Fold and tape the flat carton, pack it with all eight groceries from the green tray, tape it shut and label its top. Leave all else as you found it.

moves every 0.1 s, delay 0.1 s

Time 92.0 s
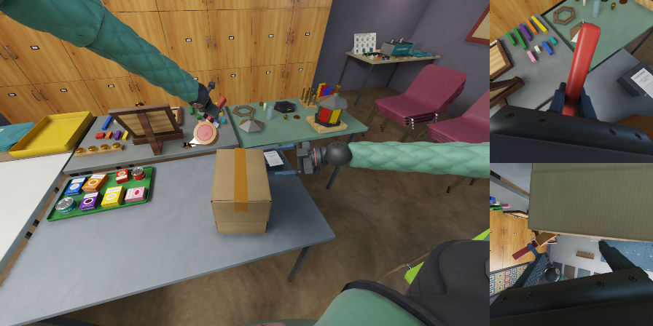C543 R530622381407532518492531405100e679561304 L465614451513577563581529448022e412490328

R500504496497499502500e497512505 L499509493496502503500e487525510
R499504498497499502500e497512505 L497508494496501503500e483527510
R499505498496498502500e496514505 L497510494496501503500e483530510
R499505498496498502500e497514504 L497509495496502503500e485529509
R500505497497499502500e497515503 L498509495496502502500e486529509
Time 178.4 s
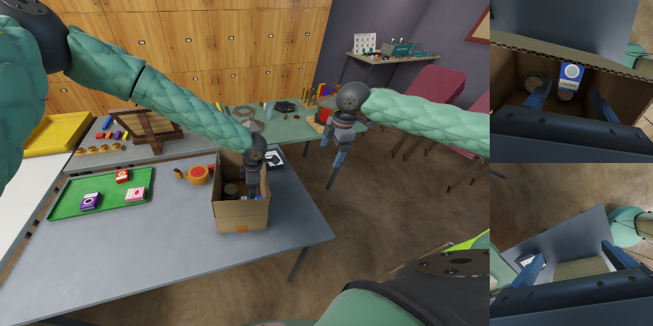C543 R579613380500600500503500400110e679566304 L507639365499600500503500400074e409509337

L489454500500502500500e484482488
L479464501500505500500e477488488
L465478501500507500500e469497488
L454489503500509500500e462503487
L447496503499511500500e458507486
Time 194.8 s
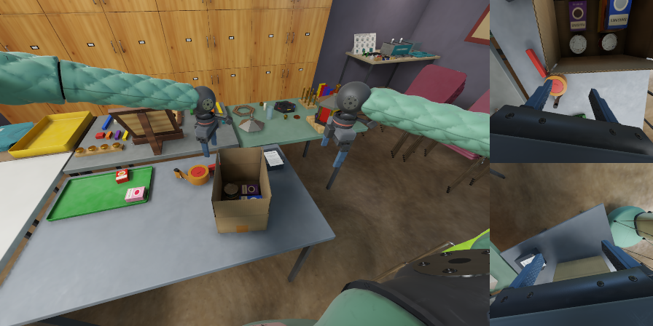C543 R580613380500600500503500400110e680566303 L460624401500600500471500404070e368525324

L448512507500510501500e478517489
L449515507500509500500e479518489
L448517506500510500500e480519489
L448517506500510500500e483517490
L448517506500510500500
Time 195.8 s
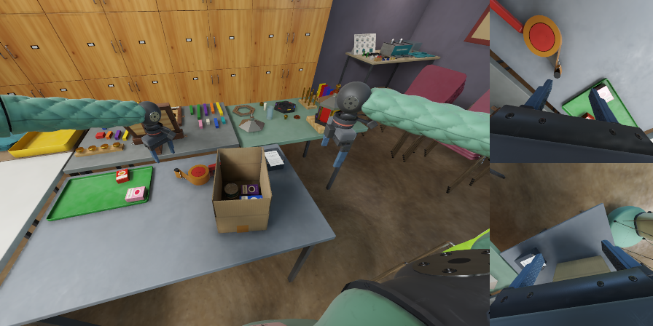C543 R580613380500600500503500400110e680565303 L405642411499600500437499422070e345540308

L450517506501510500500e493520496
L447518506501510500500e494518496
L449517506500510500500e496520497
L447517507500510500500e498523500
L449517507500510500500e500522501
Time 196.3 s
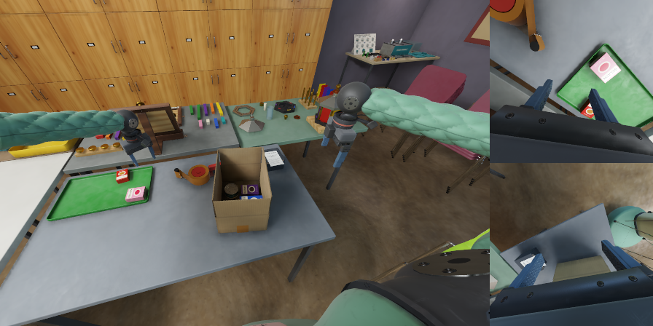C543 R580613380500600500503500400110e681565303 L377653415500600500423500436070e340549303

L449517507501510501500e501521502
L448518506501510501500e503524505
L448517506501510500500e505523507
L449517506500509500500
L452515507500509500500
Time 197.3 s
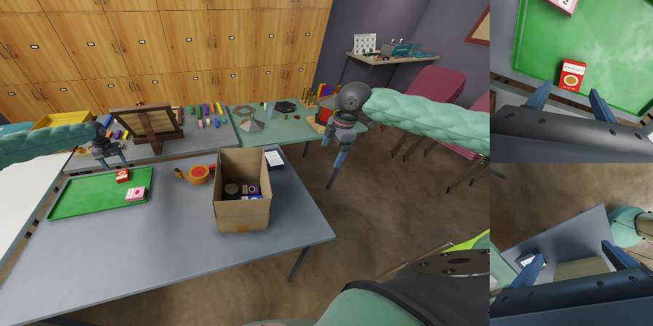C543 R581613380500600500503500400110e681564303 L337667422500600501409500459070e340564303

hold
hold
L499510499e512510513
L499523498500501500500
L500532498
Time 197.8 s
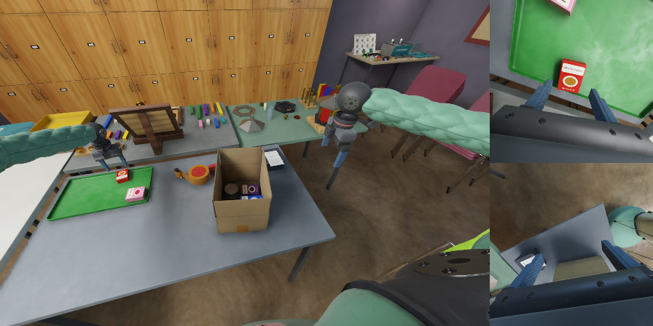C543 R580613380500600500503500400110e681565303 L337672422500600500409500460070e341566304

L500536498500501500500
L499528498
L500517498
L500506498
hold
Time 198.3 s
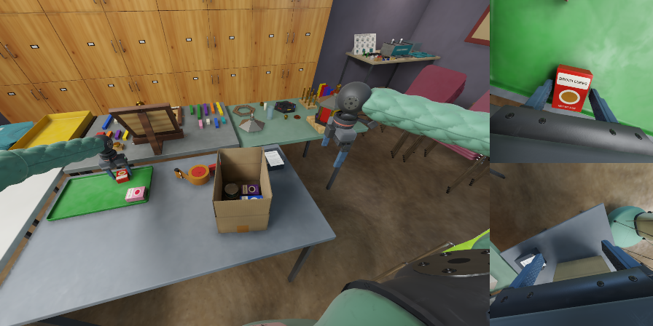C543 R580613380500600500503500400110e681565303 L337685421500600500408500460070e344575306

hold
hold
L500499499500500500477
hold
hold
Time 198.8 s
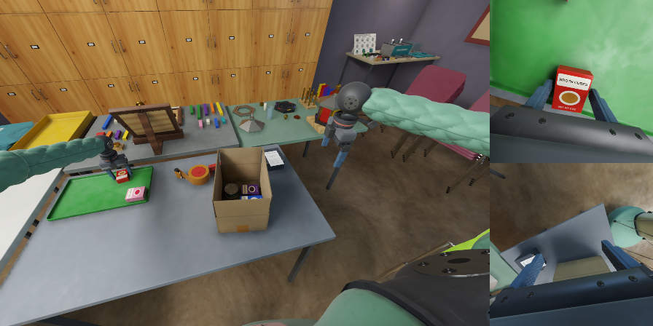C543 R580613380500600500503500400110e681565303 L337685421500600500408500460061e344575306

hold
hold
hold
L500497498
L500491498e507499507
L501483499
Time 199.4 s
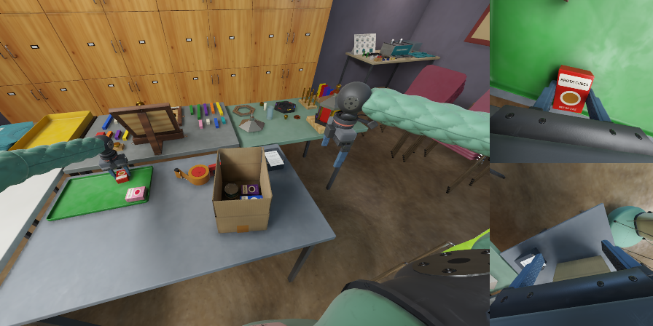C543 R580613380500600500503500400110e681565303 L337684421500600500408500460054e344574306

L509473498500498500500
L519468496500496500500
L530468494500494500500e499481501
L540471492500492500500e501480504
L547474492500491500500e503484505
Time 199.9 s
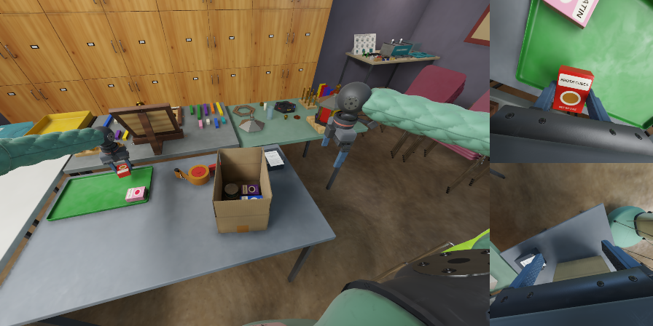C543 R581613380500600500503500400110e681565303 L350670419499600501412499452054e340562303

L549476491500490499500e505486508
L549477491500490499500
L549477491500490499500
L549477491499490500500e511488512
L549476491499490500500e512485512
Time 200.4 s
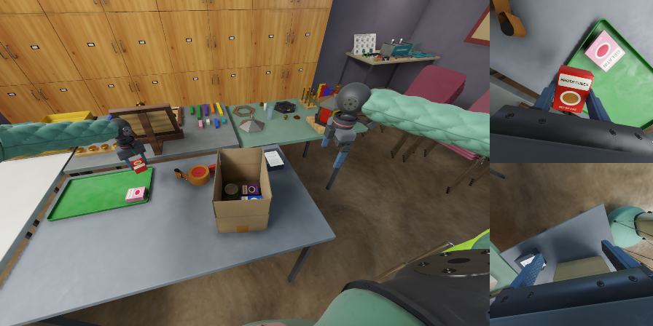C543 R580613380500600500503500400110e681565303 L376658415499600500422500437054e340552304

L549476491500490500500e513487514
L548477491500490499500e512490512
L549476492500490499500e515489515
L549478491500491499500e517491517
L549476492500491500500e518487516
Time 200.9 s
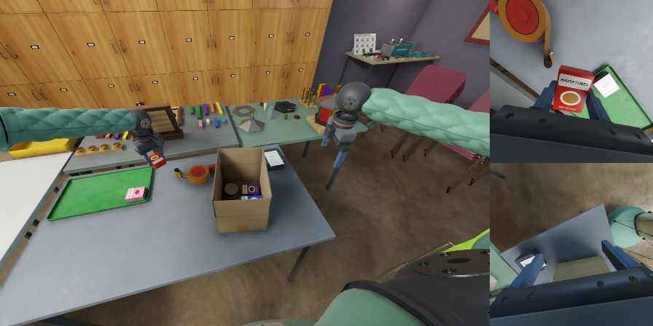C543 R580613380500600500503500400110e680565303 L403646411499600501435500424054e345542308

L549477491500490500500e519489517
L549476491500490500500e520489517
L548477491500490499500e521491518
L547477491500491499500e522491518
L548476491500491500500e525489519
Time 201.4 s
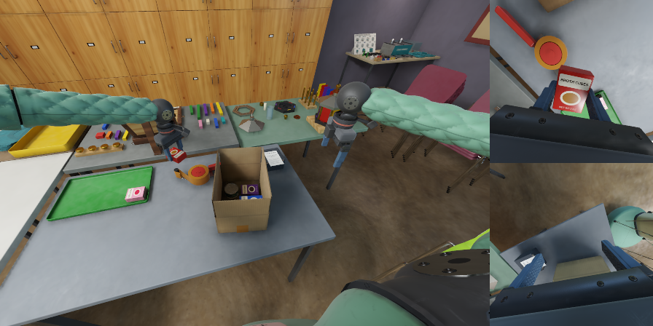C543 R580613380500600500503500400110e680565303 L429634406499600501451500413054e353533315

L549477491500490500500e527490520
L550477491500490500500e528491520
L549480491500490499500e530490520
L551484490500490499500
L550488491500490500500
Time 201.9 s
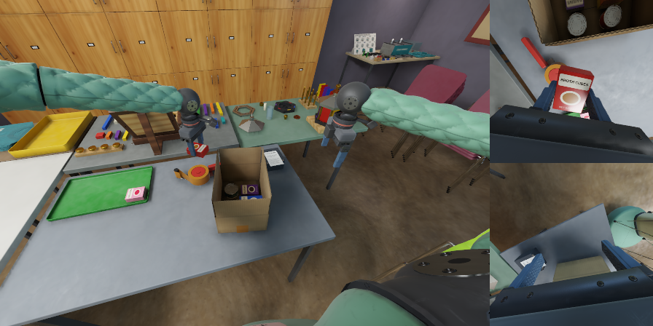C543 R580613380500600500503500400110e680566303 L456624402499600500468500405054e366525323

L553493491500489500500e537499523
L552497491500489500500e538499522
L552498490500490500500e540501522
L554498490500490499500e543502522
L553497491500489499500e543502520
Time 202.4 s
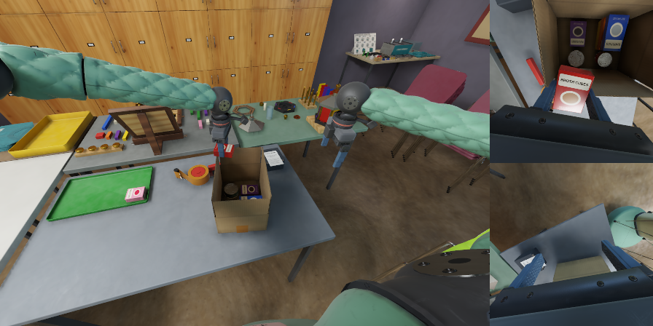C543 R580613380500600500503500400110e679566303 L485623397499600500487500401054e385522333

L550497491501490500500e541504518
L546497491501491500500e539505516
L534498493500493499500e531505512
L522498495500495499500
L509498497
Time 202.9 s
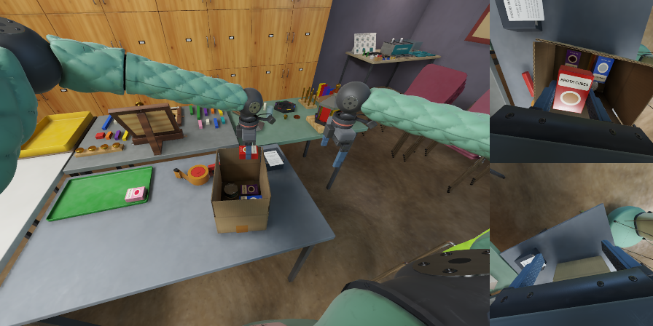C543 R579613380500600500503500400110e679566303 L506622394499600500502500400054e400521339

L502498498
hold
hold
L499508499
L500520499
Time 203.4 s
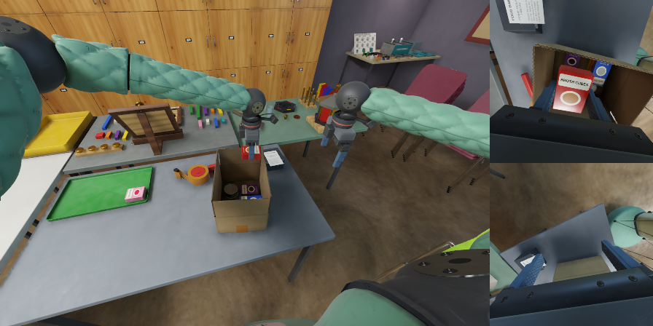C543 R579613380500600500503500400110e679566303 L507624394500600500503500400054e402522339

L499535499e510526509
L499547499e512531510
L499554498e512536510
L499554498e514539510
L498553499e512539508
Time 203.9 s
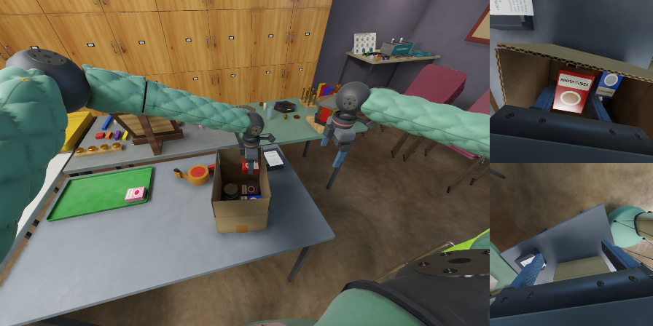C543 R579613380500600500503500400110e679566303 L507649394500600500503500400054e405537343

L499553498e515541508
L499549499e513540506
L499545498e513537505
L499532499e513528504
L499520499
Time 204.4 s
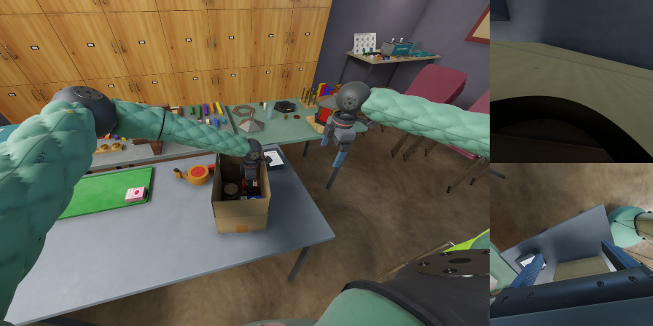C543 R579613380500600500503500400110e679566303 L507675394500600500503500400054e410553345

L499512499
L500506498
hold
hold
hold
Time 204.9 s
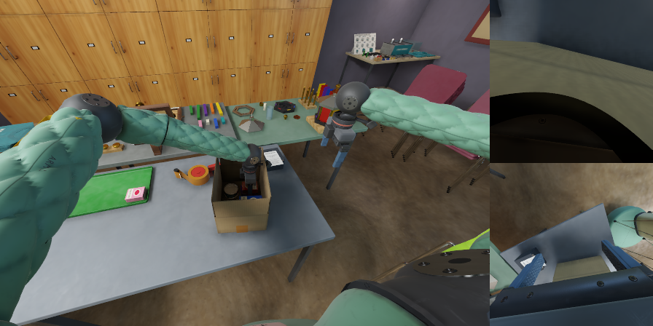C543 R579613380500600500503500400110e679566304 L507678394500600500503500400054e410555346

L500499499
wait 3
L499498498
hold
hold
L500498499
hold
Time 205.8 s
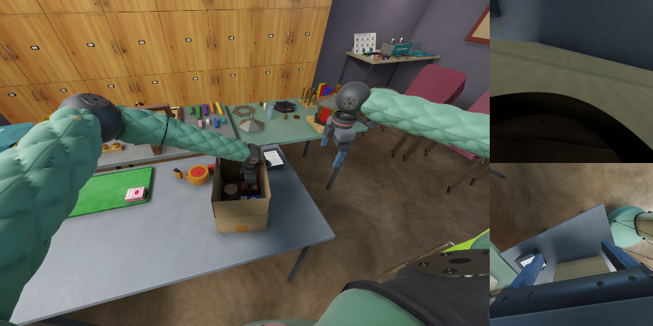C543 R579613380500600500503500400110e679566303 L507678394500600500503500400054e410555345

L500498499500500500522
hold
hold
hold
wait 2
L499496498
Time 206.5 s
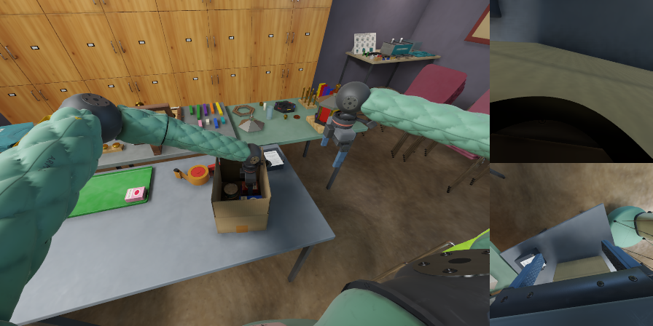C543 R579613380500600500503500400110e679566303 L507678394500600500503500400076e410555345

L499491498
L499479498
L500463498e500484500
L500451499e499475499
L500446499e498473498
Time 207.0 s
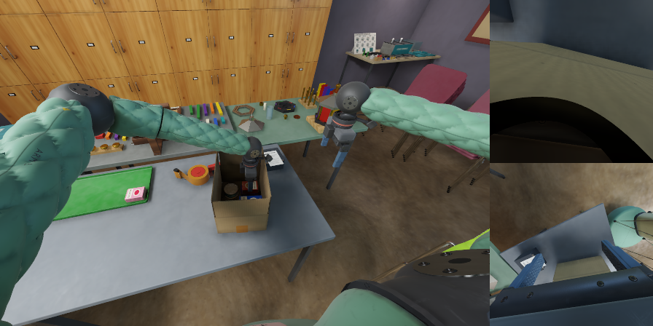C543 R579613380500600500503500400110e679566303 L507664393499600500503500400076e408545344

L499444499e496475497
L499445498e496475496
L499444499e496475495
L498446499e498475495
L492451499
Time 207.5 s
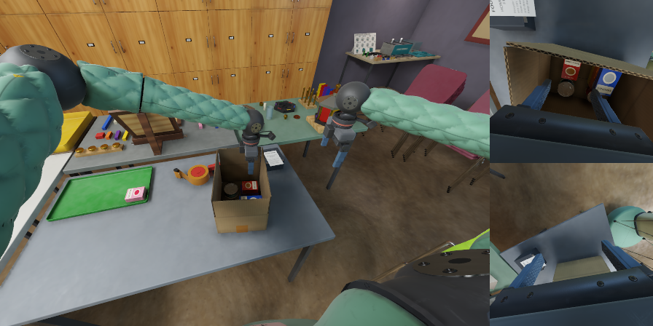C543 R579613380500600500503500400110e679566303 L507634394500600500503500400076e403528341

L482462497500499500500
L468475497500498500500
L455487498500498500500e470496488
L448495498500498500500e467499486
L445497497500497500500e465500484
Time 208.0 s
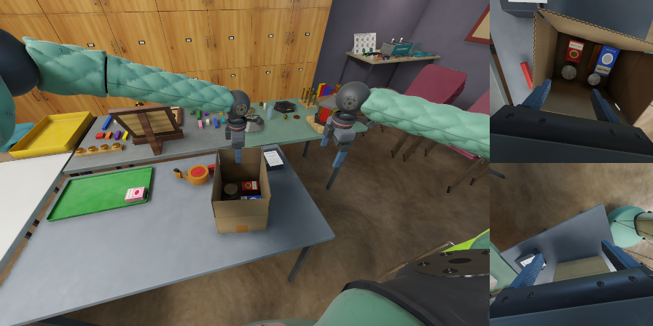C543 R579613380500600500503500400110e679566303 L488623393500600501506501400076e386520333

L445499496500497500500e466504484
L446499497500497500500e466505483
L447503497e469508484
L448508497500498501500e471509484
L447514498500497501500e473512485
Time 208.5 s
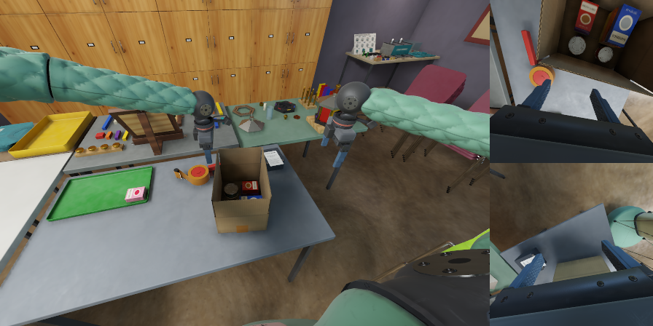C543 R580613380500600500503500400110e680566303 L460625393499600501511501401076e366521322

L449519498500497500500e475515486
L449522497500497500500e475519486
L449522497500498500500e477518486
L451521498500498500500e479516486
L450521498500498500500e480517486
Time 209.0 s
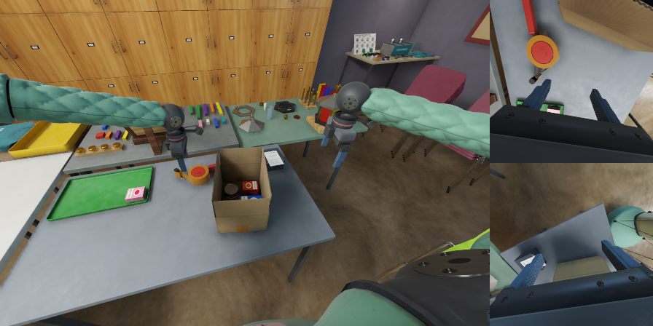C543 R580613380500600500503500400110e680566303 L433636392500600500515500401076e351527311

L449523497500497500500e480520486
L451522497e482518486
L450522497500498501500e484518487
L450522497500497501500e485518487
L451521498501497500500e486519488
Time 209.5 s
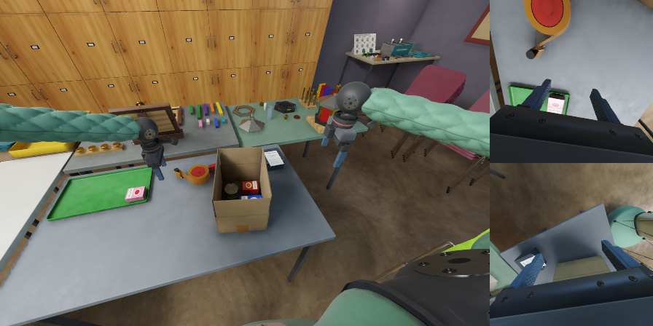C543 R580613380500600500503500400110e680565303 L407649392499600500520500402076e339535301

L450522498501498500500e487518488
L451522497500498500500e488518488
L451522497500497500500e486528486
L452520498e486532485
L453521497500498500500e489528487
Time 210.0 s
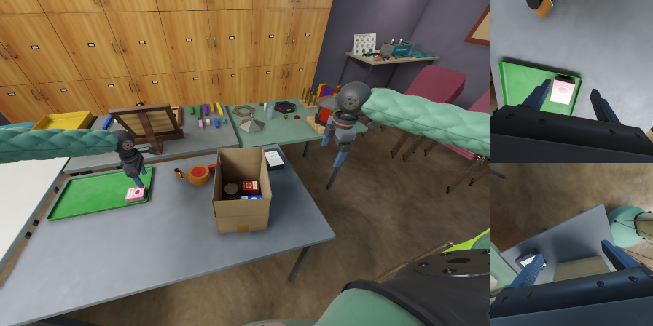C543 R580613380500600500503500400110e680565303 L380662392500600500524500403076e330546291

L463517498500498500500
L474511498
L486505498501499501500
L494500499
hold
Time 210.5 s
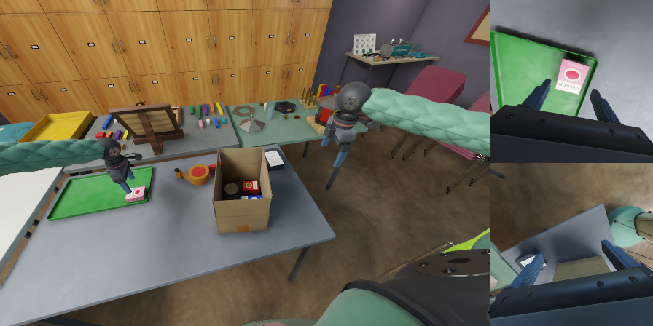C543 R581613380500600500503500400110e681565303 L368668391499600500526501404076e327551287

L499499499500500500500
hold
hold
L500510499500502500500
L501523499500504500500e508515512
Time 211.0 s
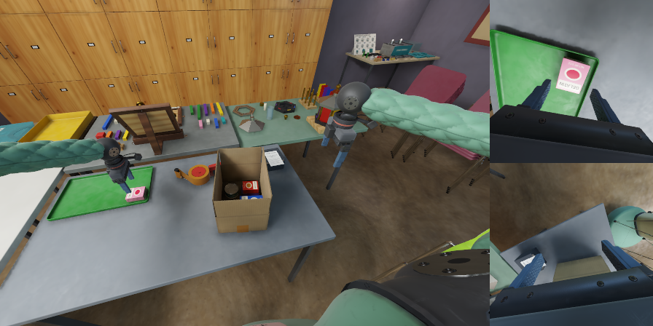C543 R580613380500600500503500400110e681565303 L368669392499600500525501403076e327552288

L501533498500505500500e510520515
L500535499500504500500e511523516
L500530499
L500517499501501500500
L499506498
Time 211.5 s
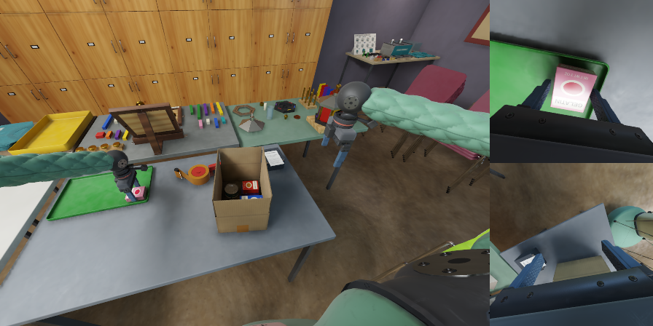C543 R580613380500600500503500400110e681565303 L368685391499600500520500402076e330560291

hold
hold
hold
L499499500500500500482
hold
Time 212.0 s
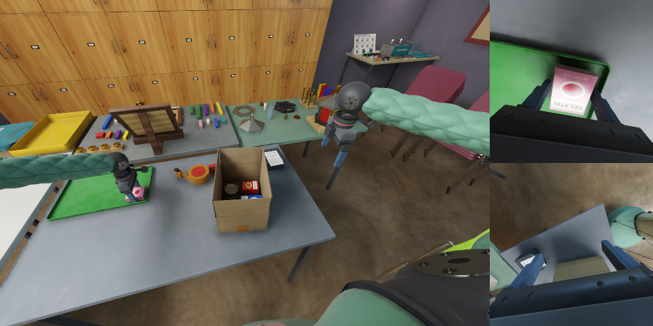C543 R580613380500600500503500400110e681565303 L368685391499600500519501402076e330560292

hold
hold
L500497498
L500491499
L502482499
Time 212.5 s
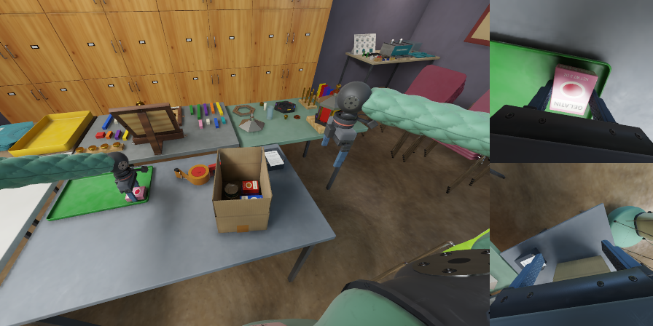C543 R580613380500600500503500400110e681565303 L368684391499600500519501402064e330560291

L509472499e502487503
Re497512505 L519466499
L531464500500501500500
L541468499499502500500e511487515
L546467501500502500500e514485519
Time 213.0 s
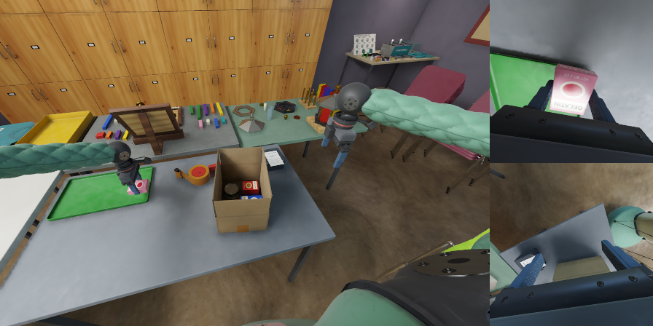C543 R581613380500600500503500400110e681565303 L381668392499600501518501402064e331550293

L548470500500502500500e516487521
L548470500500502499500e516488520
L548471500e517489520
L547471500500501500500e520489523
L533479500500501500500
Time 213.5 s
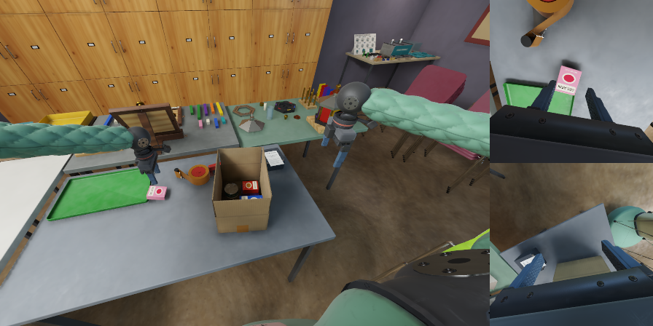C543 R580613380500600500503500400110e680565303 L407653392499600500515501401058e338542301

L514490499
hold
hold
L493507498499501502529
R500499498 L487516498498502506500
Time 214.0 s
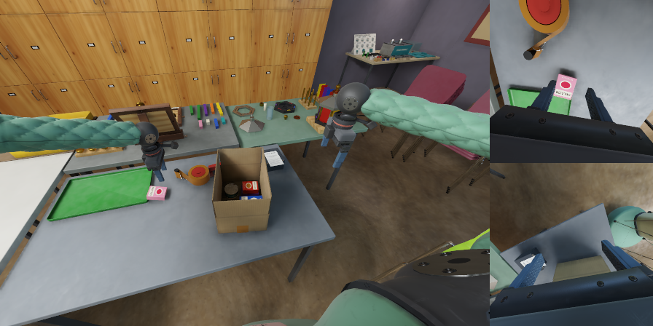C543 R580613380500600500503500400110e680566303 L410652392498600500514500401060e339541303

L478527499497504509500
L471535499497505511500e514514517
L474531499497504510500e514511516
L481521499498502508500
L490509499499501504500
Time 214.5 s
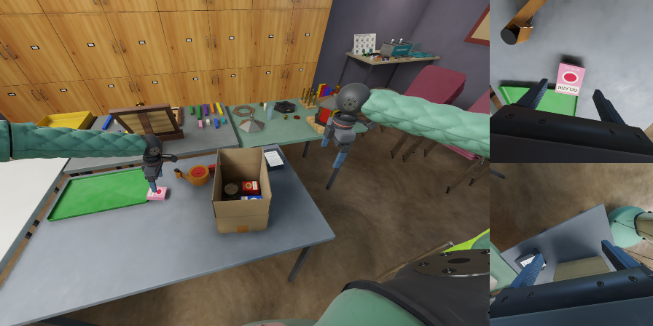C543 R580614380500600500503500400110e680565303 L398668392481598495508496400087e344546308

L496501498
hold
hold
L498506499501500501500e501516502
Re496513506 L497514499502499503500e500527502
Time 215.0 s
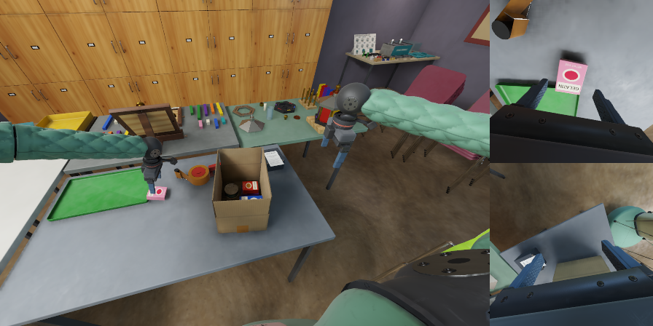C543 R580613380500600500503500400110e680565303 L397669392480598495508497400087e343548308

L495521498502499503500
L493523498502499503500
L493523498
L494521498
L496516497
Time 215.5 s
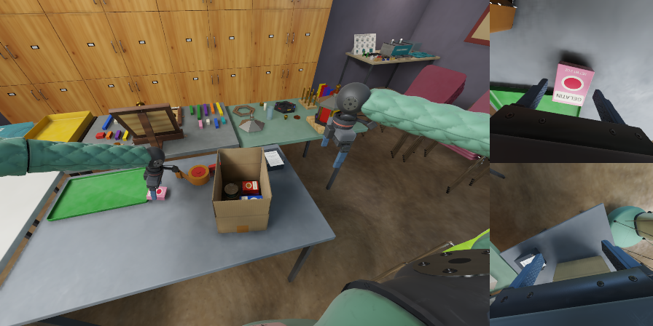C543 R580613380500600500503500400110e680565303 L394681392476597497509499400087e344557308

L497511498
L498505499
hold
hold
L499499499500500500471
L499499499
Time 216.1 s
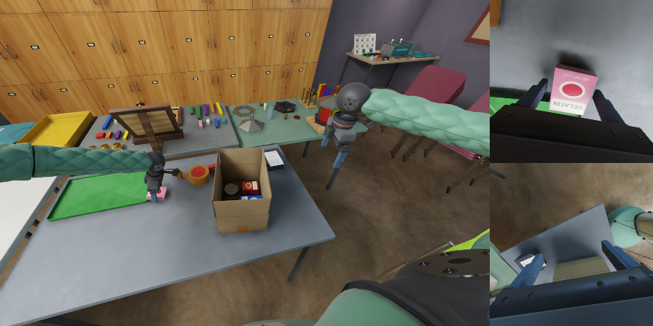C543 R580613380500600500503500400110e680565303 L393685392476597497509499400087e344559308

hold
hold
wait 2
L500497498
L500491499
L501483499e502493502
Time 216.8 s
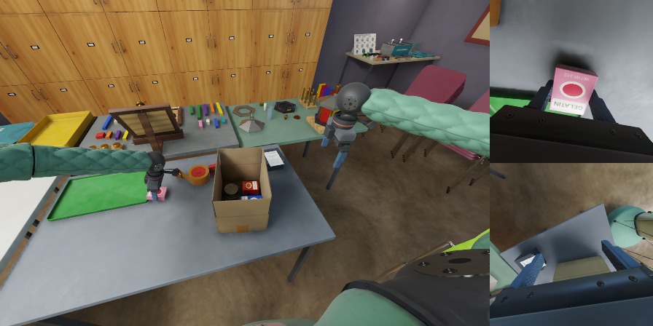C543 R580613380500600500503500400110e680565303 L393684391476597497509499400064e344559308

Re496512506 L507472499e504487502
L514463499500501499500e503483504
Re496517506 L525461499500501498500e505484506
L533462500500500498500e510486510
Re496517506 L538464500500500498500e513488513
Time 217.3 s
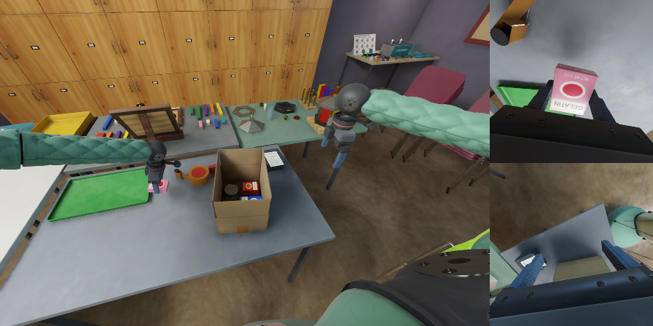C543 R580614380500600500503500400110e680565303 L403667391478597497508499400064e344550309

L540463501500501497500e514487513
L541465499500501497500e516488514
L541463500500501497500
L539465500500500497500
L541464499500500497500
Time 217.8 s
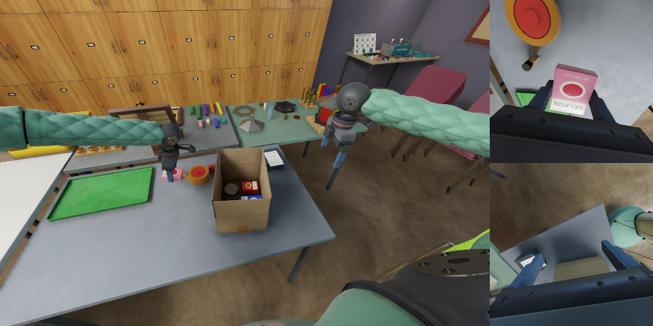C543 R580613380500600500503500400110e680566303 L425648392482598498507499400064e350540314

L540464500500501497500e519488515
L540465500500501497500e523486517
L541464500
L541465499501500497500
L542468500501501497500
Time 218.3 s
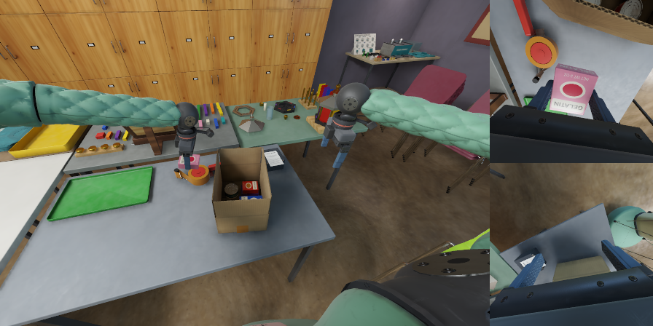C543 R580614380500600500503500400110e680566303 L447629392487599499506499400064e359532320

L543473500500501497500e528494519
L546482500500501497500e531497521
L551489500501501496500e533502522
L553495500501501496500e535508523
L552497500500501496500e537510523
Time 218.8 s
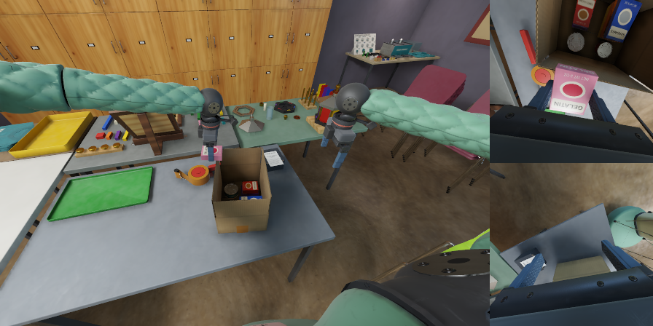C543 R580614380500600500503500400110e680566303 L473621393493600499504500400064e374529329

L553498500500501496500e540509523
L553499499501501497500
L551499500501500497500
L545498500501500497500
L534498499501501497500e527509512
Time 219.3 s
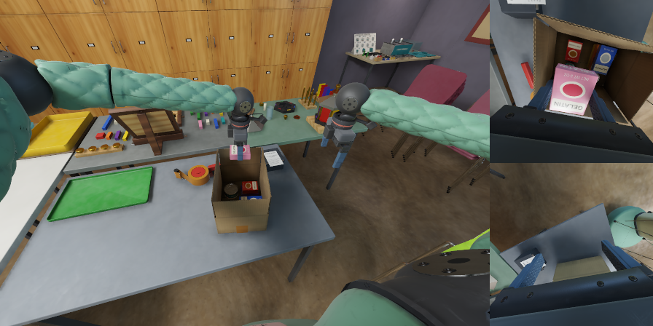C543 R579614380500600500503500400110e679566303 L501621393498600500503500400064e392533338

L520498499e519506508
L509498499500500499500e512506505
Le509506504
hold
hold
